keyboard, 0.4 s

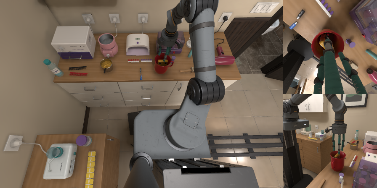R 165 726 619, -1 100 1, -1 -1 100, 58. Base. Camera 902, 0 92 40, 100 0 0

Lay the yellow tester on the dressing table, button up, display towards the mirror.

> a1 f26 s3 k1
